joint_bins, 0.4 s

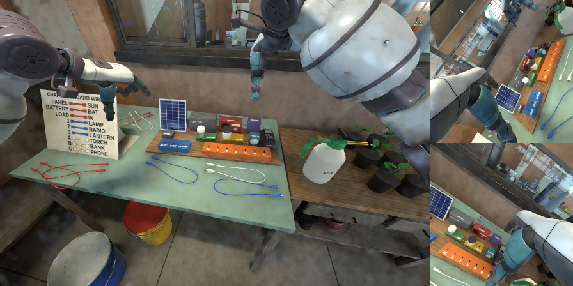R joints 110 29 -54 105 52 -105 57, 775 -50 368, 1 1 -100, 100 0 1, 85, tips 21 -14 152, 22 129 153, 8 54 93. L joints 69 67 -14 128 64 -78 6, 662 354 332, 34 18 -92, -83 52 -20, 85, tips 21 14 152, 22 -129 153, 8 -55 93. Torso joints 395. Base. Camera 233 12 573, 74 10 -66, 14 -99 0

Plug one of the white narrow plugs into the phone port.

128 128 128 128 128 128 128 182 128 128 128 128 128 128 128 128 128 164 136 79 127 121 152 119 182 128 128 128 128 128 128 128 128 128 127 128 128 128
